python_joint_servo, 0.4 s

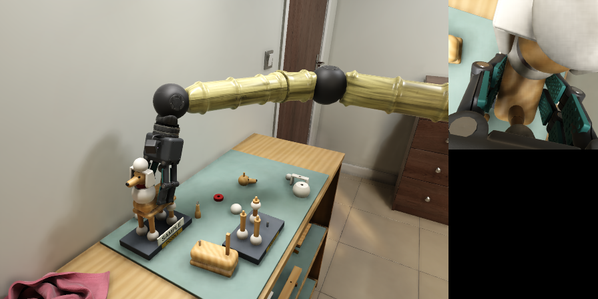R joints 94 27 85 59 105 72 -32, 1015 -129 135, 16 31 -94, 88 -47 0, 54. Torso joints 577. Camera 817 497 549, 4 -91 -42, -100 -5 2
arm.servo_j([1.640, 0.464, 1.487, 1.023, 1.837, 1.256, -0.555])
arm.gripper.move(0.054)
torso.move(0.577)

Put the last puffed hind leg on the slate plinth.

arm.servo_j([1.657, 0.480, 1.486, 1.072, 1.834, 1.258, -0.519])
arm.gripper.move(0.044)
